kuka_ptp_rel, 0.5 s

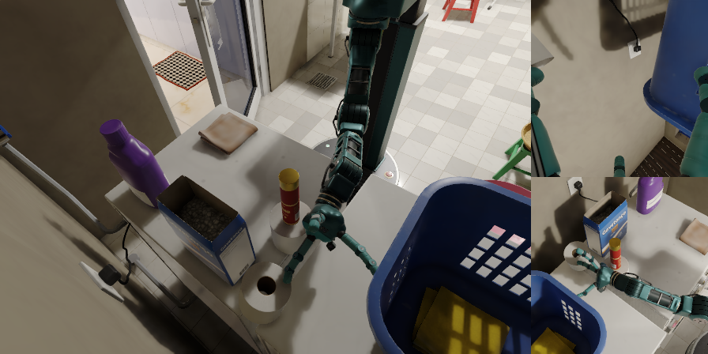R joints -24 72 38 -30 -40 -18, 847 329 177, 82 54 21, -52 52 68, 148, tips 0 -108 135, 94 55 137, -94 54 138. Torso joints 410. Camera 1070 430 782, -43 -44 -79, -63 77 -9

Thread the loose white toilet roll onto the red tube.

PTP_REL {A1 -0.68, A2 -1.63, A3 3.34, A4 0.09, A5 -1.81, A6 -0.43}
SET_thumb({thumb_x 0.0, thumb_y 0.6, thumb_z 1.3})
